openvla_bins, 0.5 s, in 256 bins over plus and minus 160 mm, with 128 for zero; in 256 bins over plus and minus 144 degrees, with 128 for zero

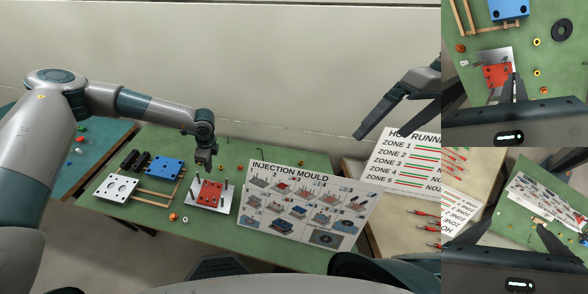R 453 -38 411, 0 67 74, -100 7 -7, 128. L -53 95 656, 0 66 75, 24 -73 64, 7. Base. Camera 1543, 0 -67 -74

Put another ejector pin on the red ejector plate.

128 128 128 128 128 128 255 107 194 113 128 128 128 1 128 128 128
